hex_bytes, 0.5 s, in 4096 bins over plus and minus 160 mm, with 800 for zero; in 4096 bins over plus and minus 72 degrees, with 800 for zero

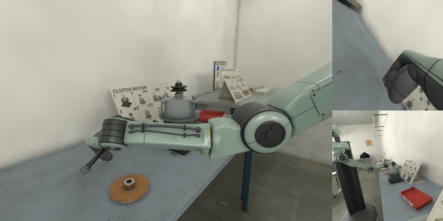R -249 308 537, -4 86 50, -76 -36 55, 0, tips 27 53 96, 23 57 149, 8 52 89, -13 48 80. Base. Camera 337, -1 24 97, 100 4 0

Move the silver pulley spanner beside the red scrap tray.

7888816CE800800800FFF800800800800800800800800800800800800800800800
